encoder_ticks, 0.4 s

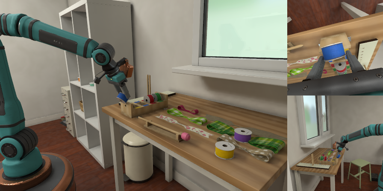R joints 41 -8 119 20 52 -51, 524 -324 115, 40 0 -91, 0 100 0, 57. Base. Camera 47 -1119 354, 58 77 -26, 79 -61 -4
2515,1959,3400,2272,2642,1469,57,0,0,2048

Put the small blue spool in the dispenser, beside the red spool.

2488,1983,3369,2264,2640,1500,55,0,0,2048
